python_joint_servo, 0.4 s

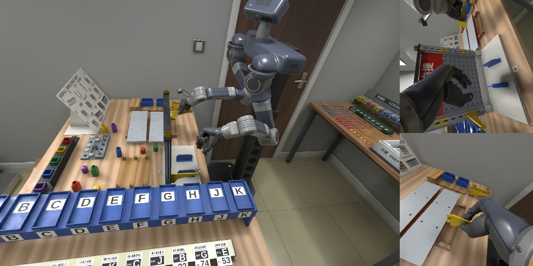R joints -95 60 83 82 -101 -81 113, 433 1 959, 40 2 -92, 5 -100 0, 0, tips 16 38 124, 22 51 126, 8 50 125, -10 40 61, -19 35 59. L joints -45 -27 98 121 74 -87 -98, 337 388 1008, 55 29 -79, -50 86 -3, 18, tips 15 -30 124, 24 -63 126, 6 -63 125, -9 -40 65, -21 -39 60. Torso joints 655. Base. Camera 475 1042 1610, -14 -78 -61, -99 10 10
right.servo_j([-1.660, 1.040, 1.445, 1.434, -1.755, -1.417, 1.978])
right.gripper.move(0.000)
right.move_thumb(0.016, 0.038, 0.124)
right.move_index(0.022, 0.051, 0.126)
right.move_middle(0.008, 0.050, 0.125)
right.move_ring(-0.010, 0.040, 0.061)
right.move_little(-0.019, 0.035, 0.059)
left.servo_j([-0.784, -0.473, 1.717, 2.117, 1.291, -1.525, -1.705])
left.gripper.move(0.018)
left.move_thumb(0.015, -0.030, 0.124)
left.move_index(0.024, -0.063, 0.126)
left.move_middle(0.006, -0.063, 0.125)
left.move_ring(-0.009, -0.040, 0.065)
left.move_little(-0.021, -0.039, 0.060)
torso.move(0.655)
base.move(0.000, 0.000, 0.000)

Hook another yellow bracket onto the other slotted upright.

right.servo_j([-1.581, 1.145, 1.360, 1.052, -1.845, -1.558, 2.247])
right.move_thumb(0.018, 0.062, 0.112)
right.move_index(0.020, 0.038, 0.120)
right.move_middle(0.005, 0.038, 0.118)
right.move_little(-0.018, 0.035, 0.059)
left.servo_j([-0.784, -0.472, 1.716, 2.117, 1.290, -1.525, -1.705])
left.move_little(-0.021, -0.038, 0.060)
